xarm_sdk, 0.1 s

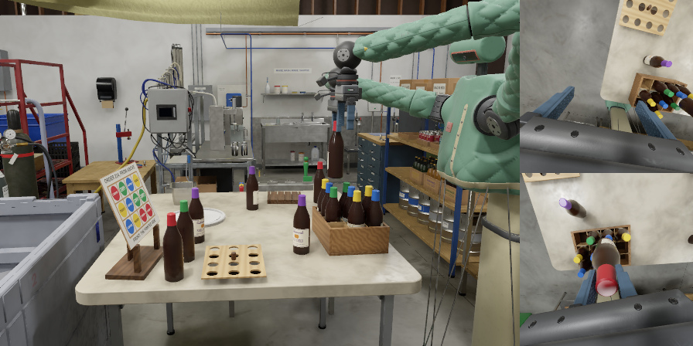R 654 -19 487, 0 0 -100, 17 -99 0, 33. L 726 419 545, 0 0 -100, 0 -100 0, 110. Base. Camera 1053 1752 667, -4 -98 -20, -100 4 -1
right.set_servo_cartesian([654.0, -19.1, 486.6, -180.0, -0.2, 9.7])
right.set_gripper_position(253)
left.set_servo_cartesian([726.0, 418.7, 545.4, 179.9, 0.1, 0.0])
left.set_gripper_position(850)
base.move(0.0, 0.0, 0.0)

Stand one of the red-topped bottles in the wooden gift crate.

right.set_servo_cartesian([599.2, -26.1, 488.8, -180.1, 0.4, 10.6])
right.set_gripper_position(0)
left.set_servo_cartesian([725.7, 418.6, 545.7, 179.9, 0.1, 0.0])
